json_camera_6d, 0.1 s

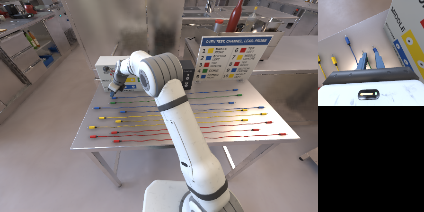R -285 -77 810, -48 50 72, 29 -68 67, 24. Base. Head 3 46. Camera 591, 0 -70 -72
{"arm": {"position": [-0.285, -0.077, 0.810], "rotation": [-0.824, -0.536, -0.184, 0.294, -0.682, 0.670], "gripper": 0.024}, "base": [0.000, 0.000, 0.000], "head": [0.054, 0.798]}

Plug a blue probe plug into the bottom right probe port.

{"arm": {"position": [-0.293, -0.072, 0.835], "rotation": [-0.824, -0.536, -0.183, 0.294, -0.681, 0.671], "gripper": 0.035}, "base": [0.000, 0.000, 0.000], "head": [0.053, 0.798]}
